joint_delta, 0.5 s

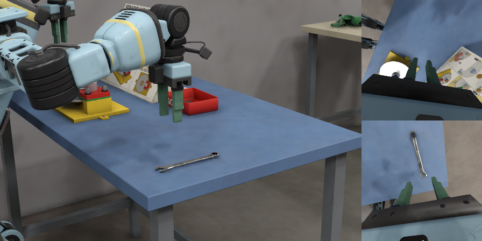R joints 125 100 -82 115 -85 104 -162, 336 -533 132, 0 0 -100, -3 -100 0, 50. L joints 136 59 -85 127 108 -101 3, 388 252 182, 1 1 -100, 91 40 1, 22. Torso joints 385. Base. Camera -326 -1636 533, 50 81 -31, 84 -54 -2

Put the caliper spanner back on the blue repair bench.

done
